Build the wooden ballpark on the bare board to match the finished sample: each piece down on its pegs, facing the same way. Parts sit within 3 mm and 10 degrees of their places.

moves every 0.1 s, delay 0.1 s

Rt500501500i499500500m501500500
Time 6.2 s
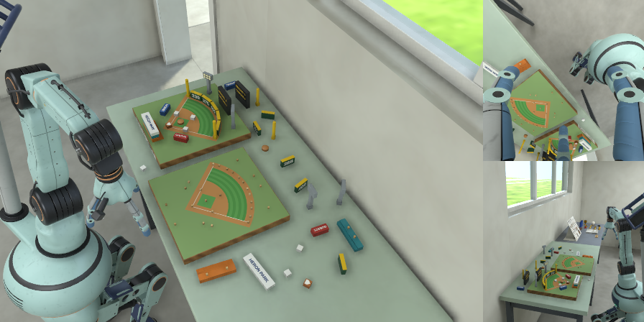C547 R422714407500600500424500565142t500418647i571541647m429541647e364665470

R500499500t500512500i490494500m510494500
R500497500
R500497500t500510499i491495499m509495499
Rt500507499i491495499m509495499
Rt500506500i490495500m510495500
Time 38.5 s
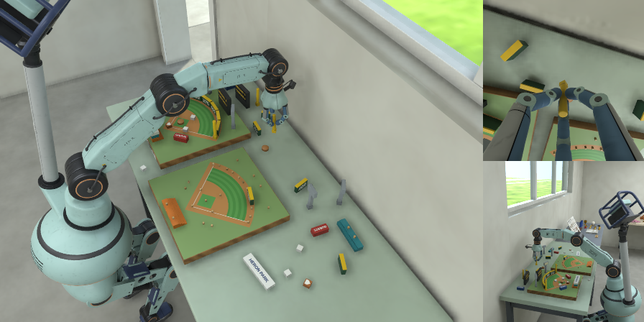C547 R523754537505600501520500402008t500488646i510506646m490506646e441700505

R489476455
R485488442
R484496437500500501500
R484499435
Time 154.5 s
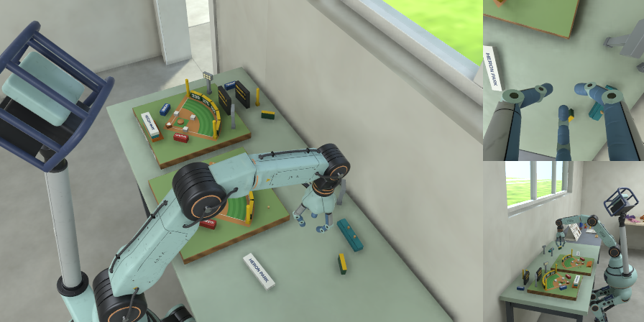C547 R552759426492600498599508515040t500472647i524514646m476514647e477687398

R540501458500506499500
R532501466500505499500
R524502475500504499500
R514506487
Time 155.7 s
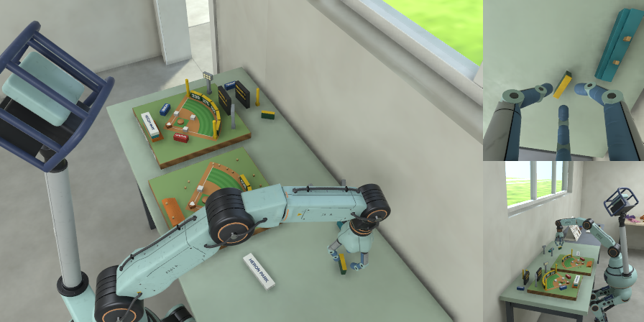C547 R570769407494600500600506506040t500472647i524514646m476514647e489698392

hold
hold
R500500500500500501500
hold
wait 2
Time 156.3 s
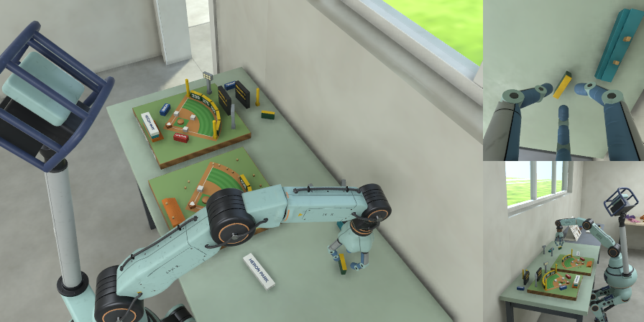C547 R570769407493600500600507506040t500472647i524514646m476514647e489698392

hold
R500501501
hold
R500501500
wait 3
R500496500
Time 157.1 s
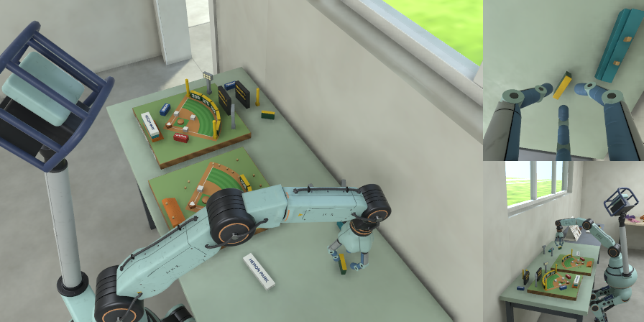C547 R570769408493600500600507506040t500472647i524514646m476514647e489698393

R500492500500499500500
R500494500500496500500
R499498500500491499500
R499500500500480499500
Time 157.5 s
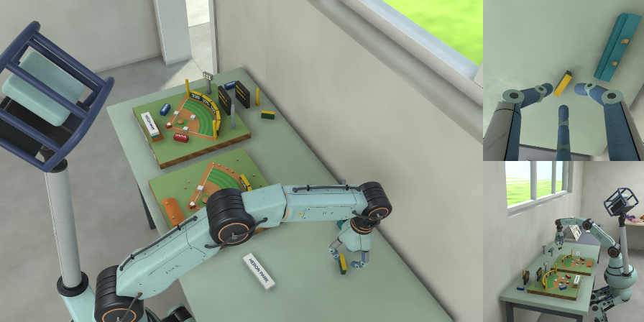C547 R570767408494600499599506512040t500472647i524514646m476514647e489698393

R499499501499470499500
R499500501499463498500
R498500500499458498500
R498500500498456500500
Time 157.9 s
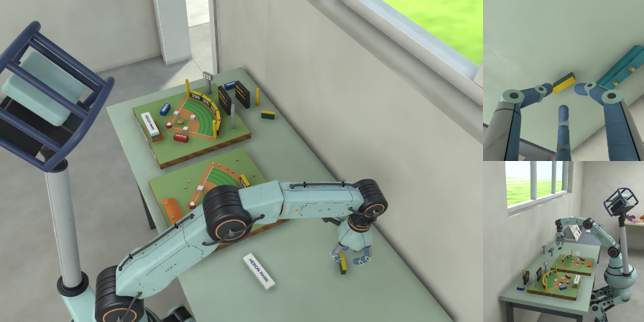C547 R569767408498600495574505567040t500472647i524514646m476514647e486695393

R498499501497456500500
R499500501497456500500
R498500501497456501500
R498500500496456502500
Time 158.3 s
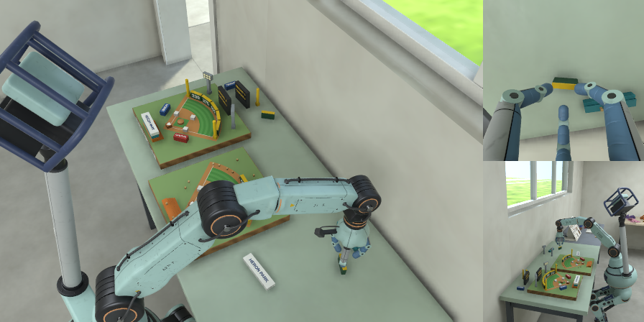C547 R569767408502599490517509598040t500472647i524514646m476514647e484693395

R499500501496457502500
R498500501495456502500
R498500501495456503500
R498500500494456504500
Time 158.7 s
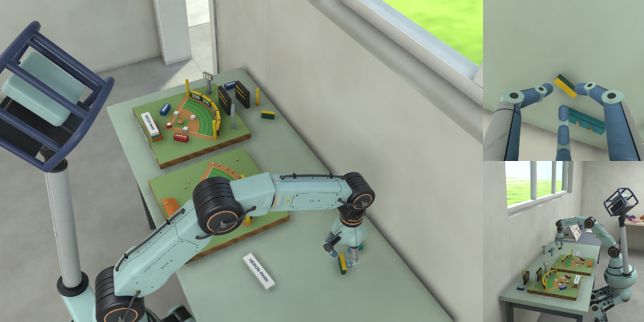C547 R568767408505599486461515591040t500472647i524514646m476514647e482691396

R499500500494457504500
R499500500493456504500
R498500501493456505500
R498500501492457505500
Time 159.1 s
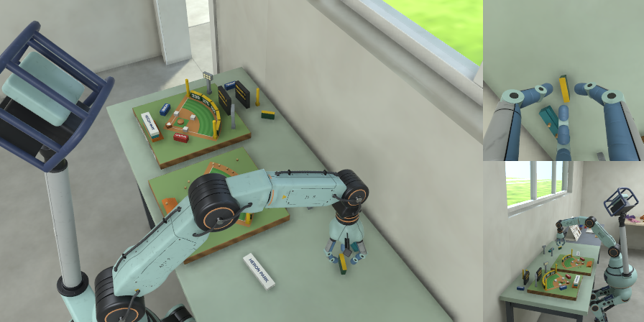C547 R568767408510598481410517540040t500472647i524514646m476514647e480689397

R498500500492460506500
R499499500494467505500
R500500500496476504500
R499500500497487502500
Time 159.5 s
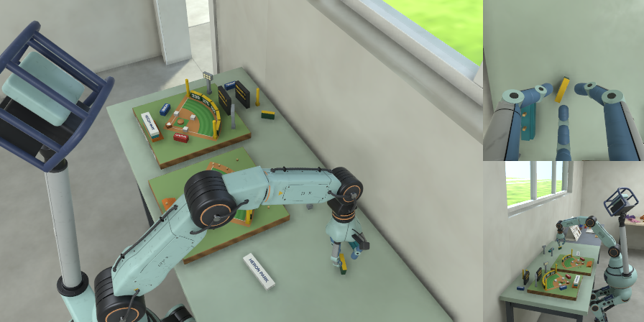C547 R567767408513597477401513496040t500472647i524514646m476514647e478688397

R499501501498494501500
R500500500
hold
R500501500
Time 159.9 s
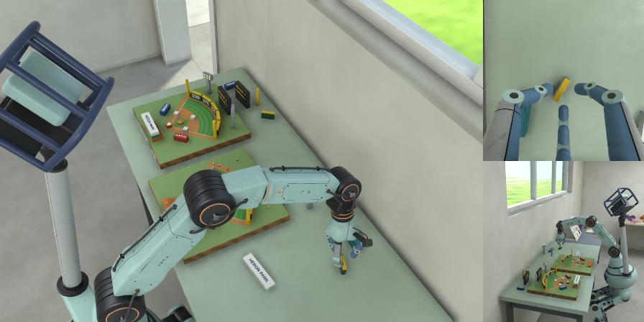C547 R567767408513596477401512493040t500472647i524514646m476514647e478688398

R500502500
hold
hold
hold
hold
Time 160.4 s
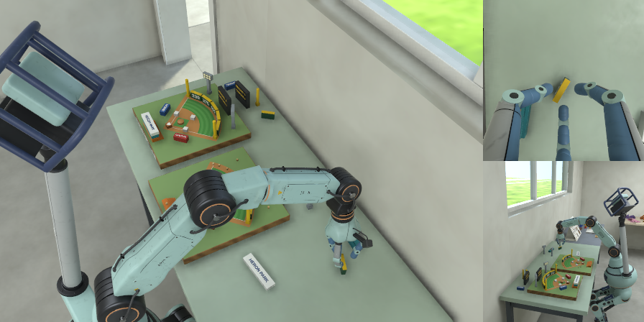C547 R567768408513596477401512493040t500472647i524514646m476514647e478688398

hold
R499500501
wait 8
R500502500
R500505500
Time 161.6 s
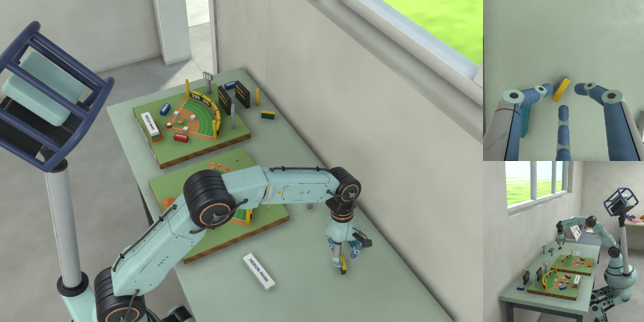C547 R567768408513596477401512493040t500472647i524514646m476514647e478688398

R500511500
R500517500
R500519500
R500518500t500504500i497498500m503498500
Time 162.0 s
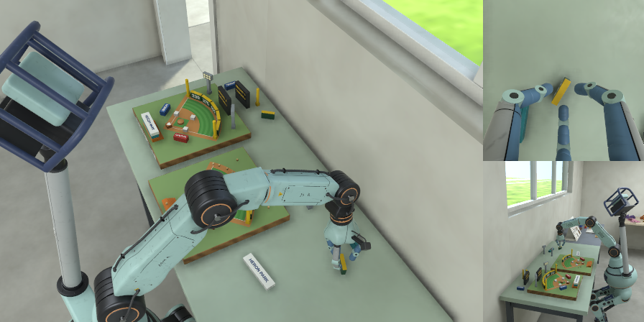C547 R567773408513596477401512493040t500472647i524514646m476514647e479689398

R499513500
R500507500i497498500
R500503500t500503499i496498499m504497499
Rt500501500i499499500m501500500
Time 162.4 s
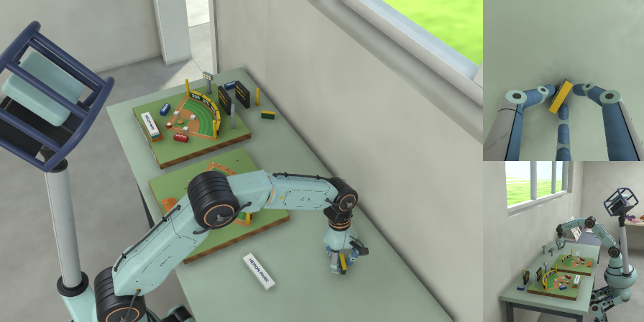C547 R567778408513596477401512493032t500477646i521512646m480512646e480690399

hold
Rt500504501i497498501m503498501
Rt500505500
Rt500505500i496498500m504497500
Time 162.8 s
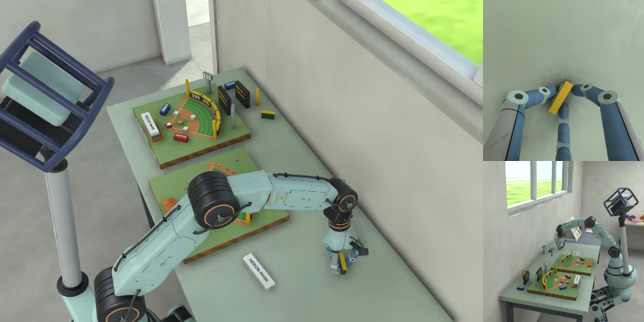C547 R567778408513596477401512493025t500480647i518511647m482510647e480690399

Rt500506500i495497500m505497500
Rt500505500m505497500
Rt500500499i496497500m501499500
Ri495497499
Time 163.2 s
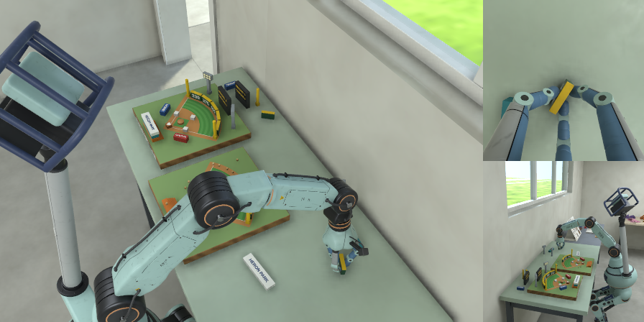C547 R567778408513596477401512493018t500483647i515509647m486509648e480690399

Rt500500499i495496499
Rt500503499i499499499m503498498
Rt500506498i497497498m508495497
Rt500510496i493495495m511493494
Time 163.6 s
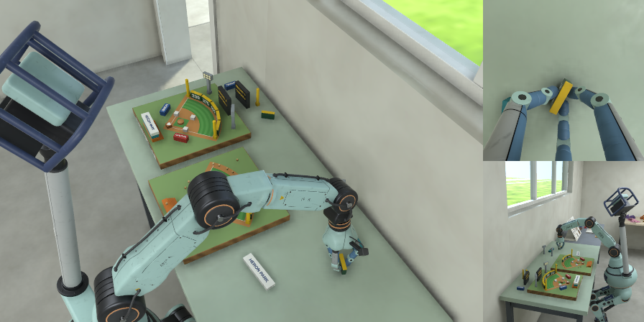C547 R567778408513596477401512493013t500483647i511507646m489507646e480690399

Ri492494495m508494496
Ri493494496m506494496
Ri496495497
Ri497495498
hold
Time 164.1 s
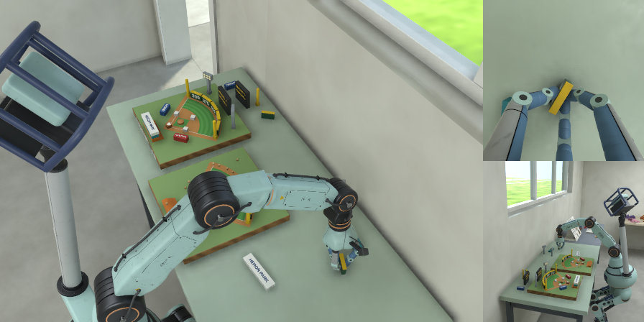C547 R567778408513596477401512493009t500483646i507507644m493507644e480690399

hold
R500496500i498494498m503494498
R500490500
R499477501500501500500
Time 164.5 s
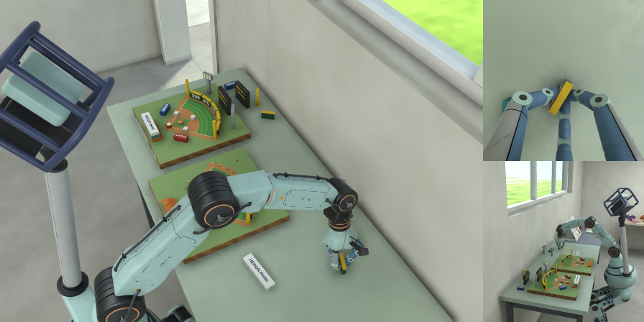C547 R567776408513596477401512493009t500483647i508507645m493507645e479690398

R497465504501503499500
R490461512502510499500
R481465521504517499500m502493497
R471476532506526499500
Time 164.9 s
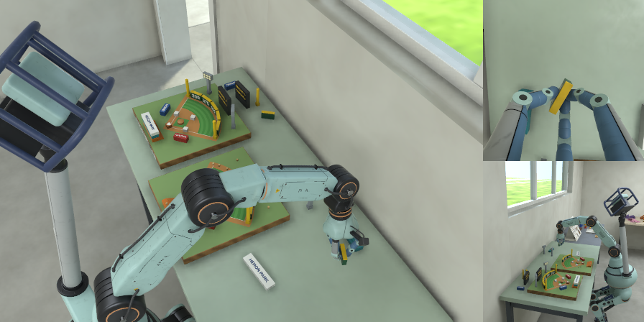C547 R564763412512597478401513504009t500483647i508506645m493507645e474685398

R463488541508534499500
R459496546508539499500
R458499548508540500500
R457501548507541501500i499494498m502493498
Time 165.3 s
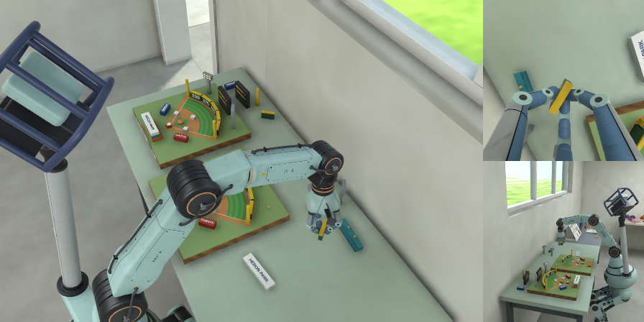C547 R548758429505599484416513553009t500483647i508506645m493506645e467681402

R457501548506541502500
R457501548506541503500
R457500549505541504500
R457500548503541505500
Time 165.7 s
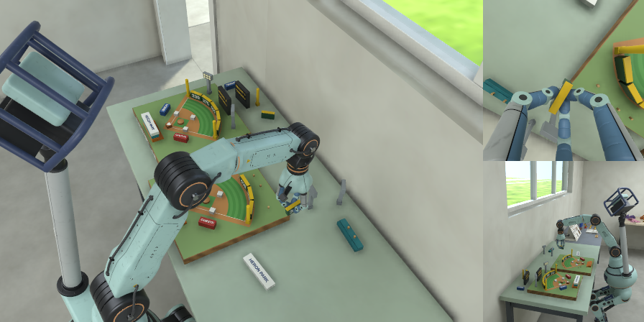C547 R529758450496600493462505592009t500483647i508506645m493506645e462680406

R457501549502541505500
R457501548502541506500
R457501548501541507500t500510496i500494499m501493498
R458501547500540508500
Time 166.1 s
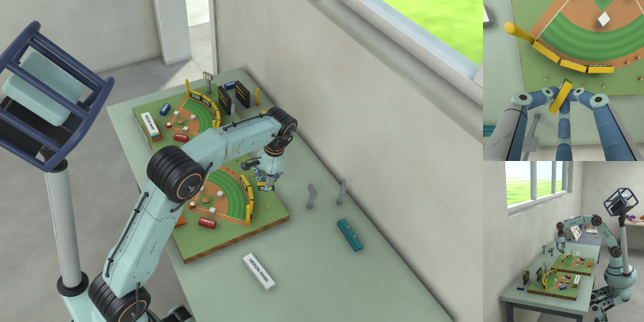C547 R508758473485599502529503596009t500483647i508506645m493506645e458680411

R460501546500538508500
R468501537499531507500
R476502527499523506500
R486507516500513504500
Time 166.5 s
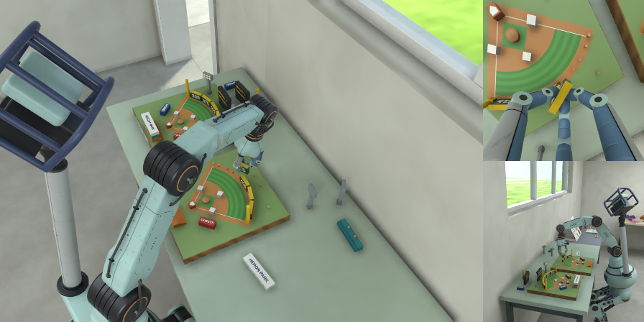C547 R493758490478597508568509573009t500483647i508506645m493506645e456682416

R494513507
R499519502500501500500
R500521500500501500500
R500516500
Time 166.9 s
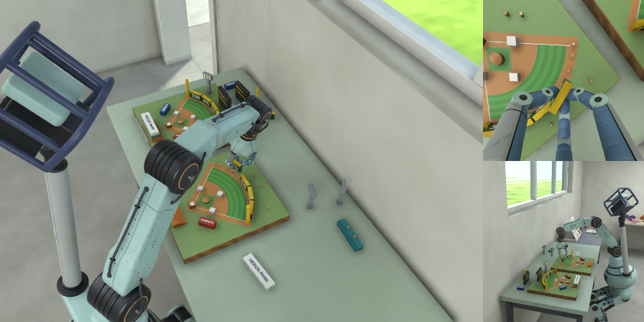C547 R492765492477597509572510569009t500483647i508506645m493506645e457683418

R500509499
R500504500
hold
hold
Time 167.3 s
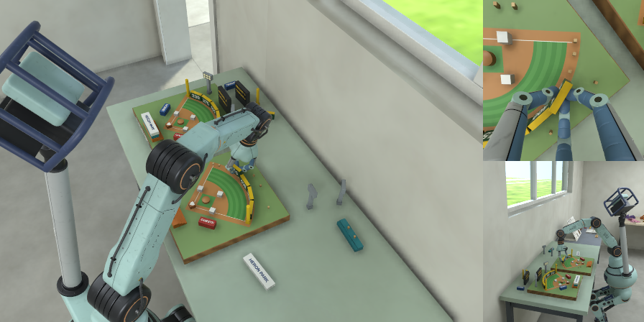C547 R492768491477597510572510569009t500483647i508506645m493506645e457683418

hold
R500501500501500500500
R501502500
R501503500501500501500
R500503500
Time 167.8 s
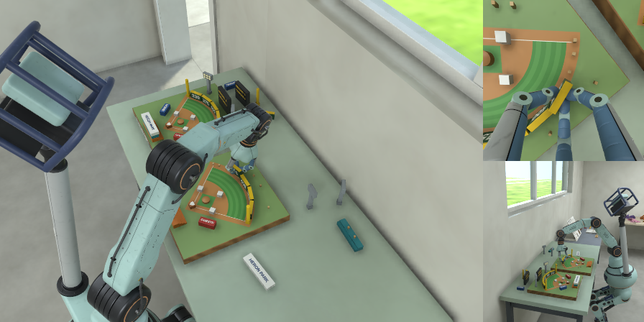C547 R492768492477597511572510569009t500483647i508506645m493506645e457684418

R500503500
R500503500
R500503500
R500503499
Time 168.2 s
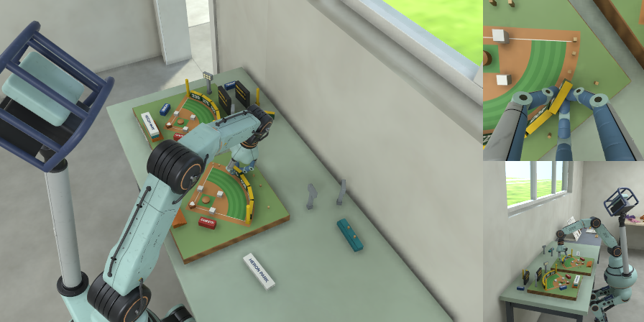C547 R492770492476597511572510569009t500483647i508506645m493506645e457684418

R500504499
R500504500
R500503500
R500503500
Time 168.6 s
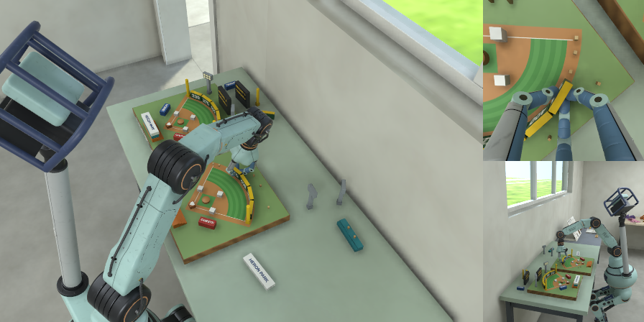C547 R492771491476597511572510569009t500483647i508506645m493506645e458684418

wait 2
Rt500508496i500496499m501496498
Rt500503499i500499500m500498500
R500500500t500499500i501501500m499501500
Rt500497500i503501500m497501500
Rt500495500i505502500m495502500
Rt500489499i514507501m485507501
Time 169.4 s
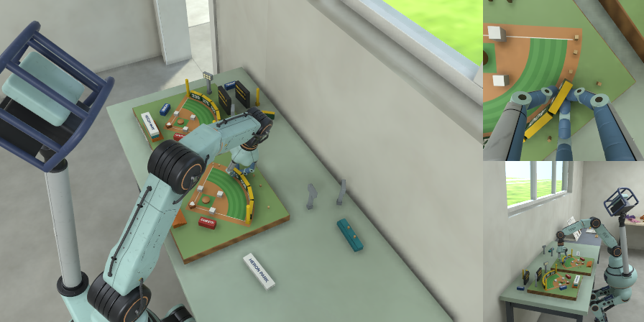C547 R492771491476597511572510569015t500479647i510508645m491508645e458684418

Rt500493499i513506501
Ri509504501m490504501
Rt500501500m496501501
hold
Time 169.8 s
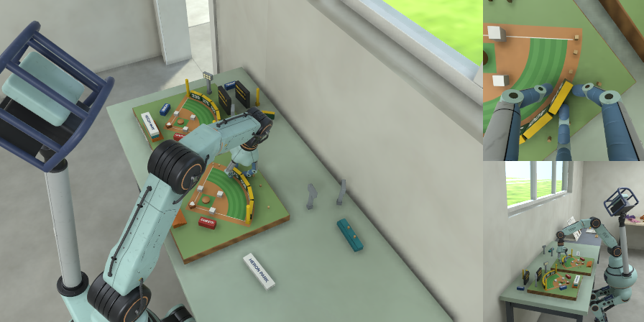C547 R492771491476597511572510569037t500473646i522513646m478513646e458684418

hold
hold
R500496500
R500491500
R500480500
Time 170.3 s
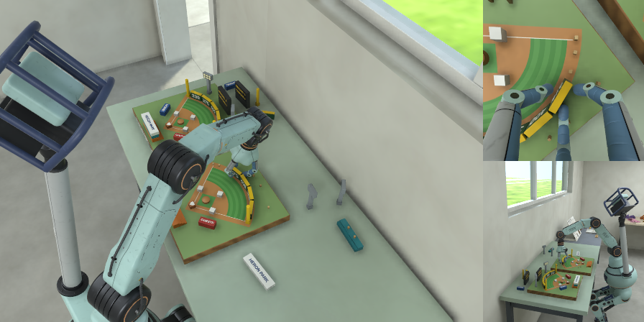C547 R492769491476597511572510569037t500473646i522513646m477513646e457684418

R500470500
R500463500
R500462500
R500463500
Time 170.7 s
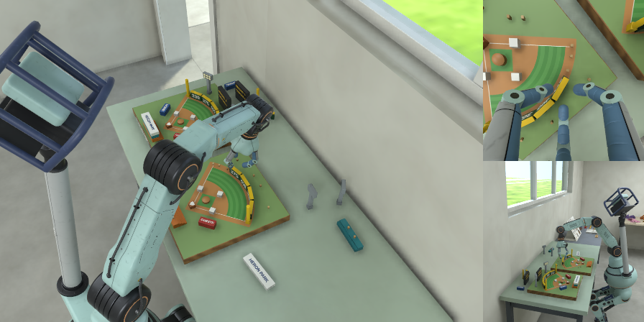C547 R492753491477597511572510569037t500473646i522513646m477513646e456681416

R500467500
R500476500
R500487500
R500495501
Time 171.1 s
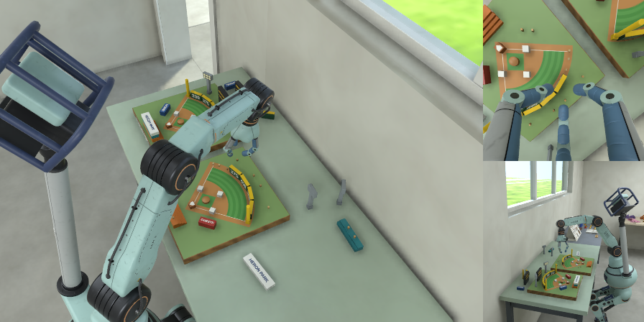C547 R492744491477597511572510569037t500473646i522513646m477513646e455681415

hold
hold
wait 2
B500502500
B501505500
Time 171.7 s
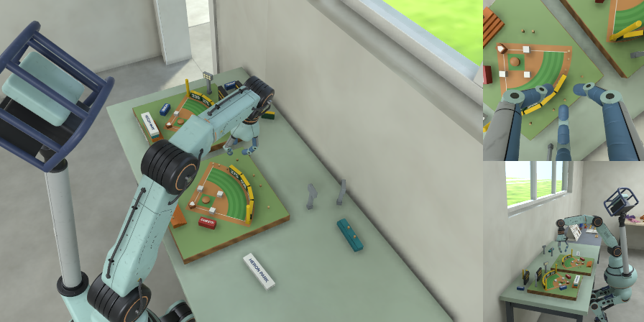C547 R492744492476597511572510569037t500473646i522513646m477513646e455681415

B502508500
B503511500
B504514500
R500500500 B504516500
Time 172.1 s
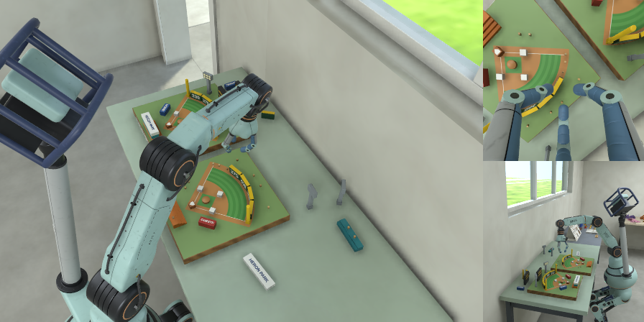C547 R490744496476597511572510569037t500473646i522513646m477513646e453681420

B504518501
B505520501
B506522500
B507525500
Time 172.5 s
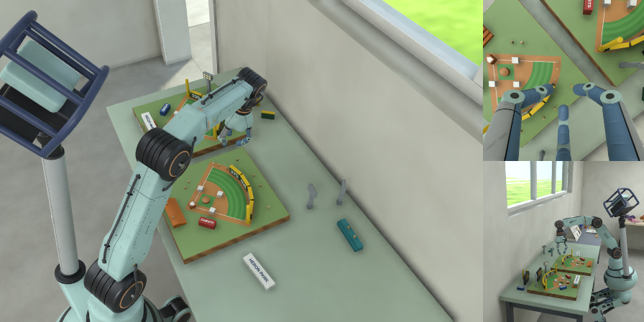C547 R486744504476597511572510569037t500473646i522513646m477513646e449681428

B507528501
B507530501
B507531500
B508532500
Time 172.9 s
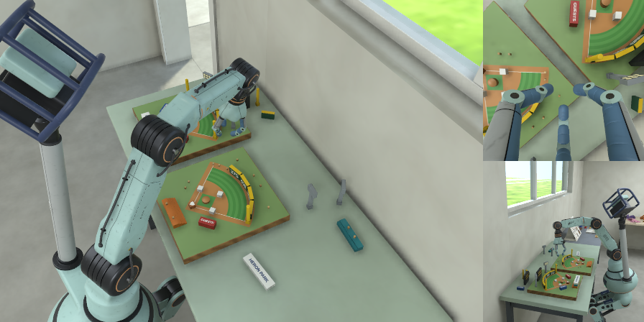C547 R481744516476597511571510569037t500473646i522513646m477513646e444681440

B509534501
B509535501
B509537501
B509538500
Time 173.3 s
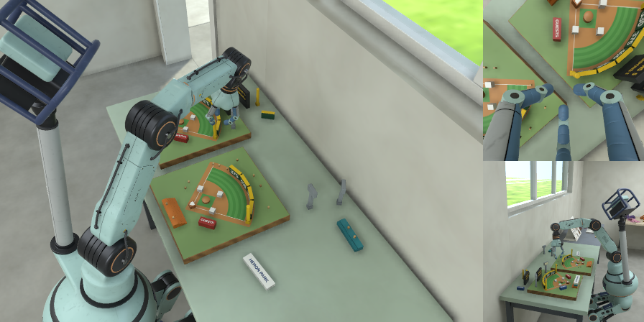C547 R473744532476597511571510569037t500473646i522513646m477513646e438681454

B510539501
B510539501
B510540501
B510540500
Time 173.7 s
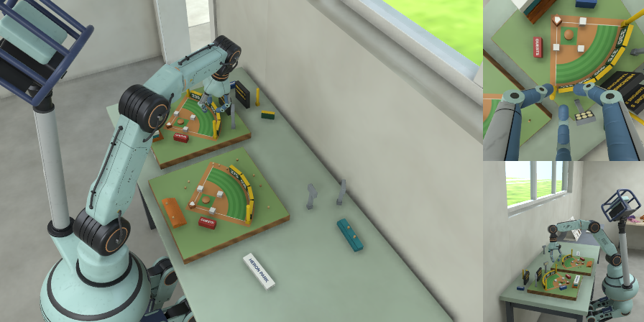C547 R466744549476597511571510570037t500473646i522513646m477513646e430681470

B510540500
B510540501
B510540501
B510540501
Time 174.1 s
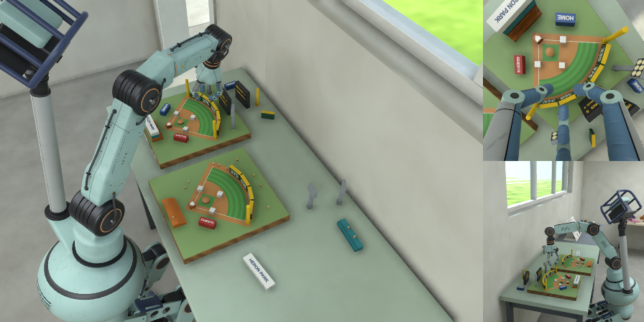C547 R458744565476597511571510570037t500473646i522513646m477513646e423681487

B510539501
B509538501
B509537500
B509537500
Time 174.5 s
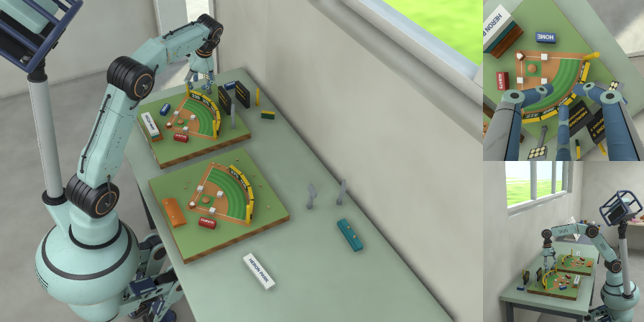C547 R452744579476597511571510570037t500473646i522513646m477513646e416681502

B509535501
B508533501
B508531500
B508530500
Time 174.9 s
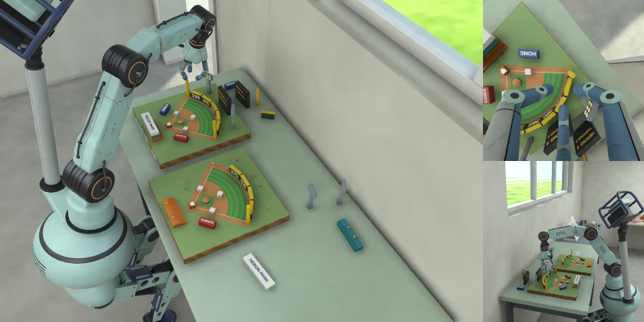C547 R445744594476597511571510570037t500473646i522513646m477513646e410681516

B507528501
B506525501
B506523500
B505522500
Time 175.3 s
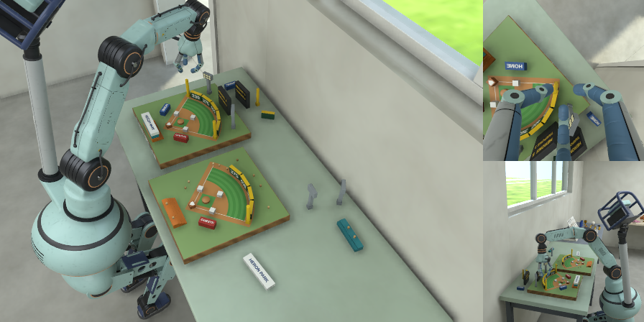C547 R440744605476597511571510570037t500473646i522513646m477513646e405681527

B505519500
B504517501
B504514501
B503512500
